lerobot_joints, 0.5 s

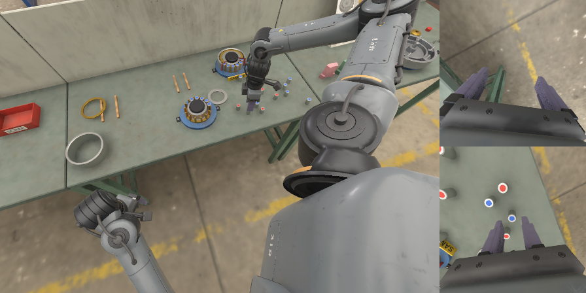R joints 71 111 -100 109 -61 -2 71, 200 -610 70, 0 0 -100, -28 96 0, 36. L joints 22 -10 -36 90 12 -115 26, 462 -35 85, 0 0 -100, 0 100 0, 94. Torso joints 447. Base. Head -73 64. Camera 177 -59 739, 12 -42 -90, -96 -29 0
{"right_j1.pos": 70.6, "right_j2.pos": 110.6, "right_j3.pos": -99.9, "right_j4.pos": 108.7, "right_j5.pos": -61.0, "right_j6.pos": -2.3, "right_j7.pos": 70.9, "right_grip.pos": 39, "left_j1.pos": 22.2, "left_j2.pos": -10.4, "left_j3.pos": -36.4, "left_j4.pos": 90.4, "left_j5.pos": 12.5, "left_j6.pos": -114.8, "left_j7.pos": 26.0, "left_grip.pos": 100, "t1.pos": 446.8, "forward.pos": 0.0, "left.pos": 0.0, "turn_left.pos": 0.0, "pan.pos": -73.4, "tilt.pos": 64.1}

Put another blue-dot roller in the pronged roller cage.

{"right_j1.pos": 70.2, "right_j2.pos": 109.9, "right_j3.pos": -101.2, "right_j4.pos": 108.1, "right_j5.pos": -59.3, "right_j6.pos": -2.5, "right_j7.pos": 71.0, "right_grip.pos": 39, "left_j1.pos": 22.2, "left_j2.pos": -10.4, "left_j3.pos": -36.5, "left_j4.pos": 90.4, "left_j5.pos": 12.5, "left_j6.pos": -114.8, "left_j7.pos": 26.1, "left_grip.pos": 100, "t1.pos": 446.8, "forward.pos": 0.0, "left.pos": 0.0, "turn_left.pos": 0.0, "pan.pos": -73.4, "tilt.pos": 64.1}
